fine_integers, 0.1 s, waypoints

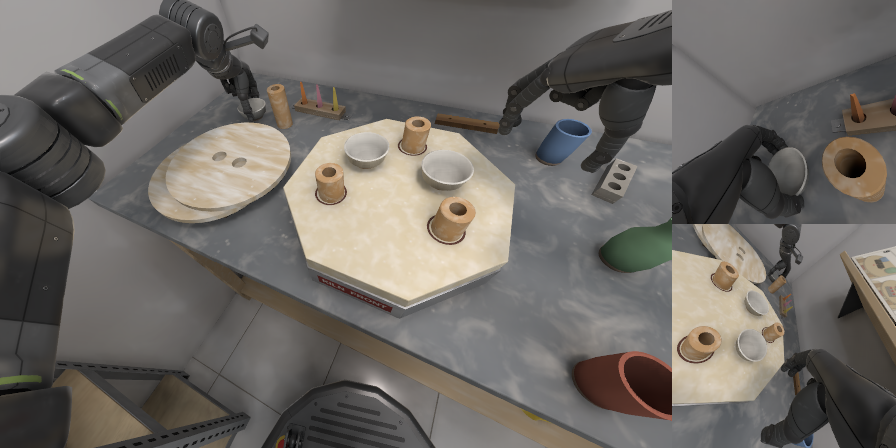R 536 -177 159, 18 -18 -97, 70 71 0, 81, tips 15 -2 124, 24 95 126, 7 95 126, -10 40 66, -21 39 60. L 794 359 28, 0 -1 -100, -96 -27 0, 60, tips 16 -7 125, 23 -83 126, 6 -82 125, -10 -40 61, -21 -40 56. Base. Camera 253 17 358, 54 15 -83, 18 -98 -7
53556,-17731,15906,10976,26811,-1401,8140,1531,-160,12444,2394,9475,12593,652,9483,12560,-976,3989,6583,-2146,3870,5964,79394,35872,2775,24989,-18971,54,5995,1553,-750,12466,2346,-8313,12567,589,-8176,12545,-970,-3997,6116,-2070,-3956,5572,0,0,0

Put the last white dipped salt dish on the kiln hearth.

53539,-17805,15899,10969,26780,-1446,8091,1538,-86,12447,2390,9494,12590,648,9502,12560,-980,3985,6574,-2126,3866,5971,79363,35862,2858,24910,-19158,-59,4543,1591,-1775,12454,2270,-7707,12553,592,-7449,12440,-966,-4084,5719,-2111,-4061,5274,9,52,-1
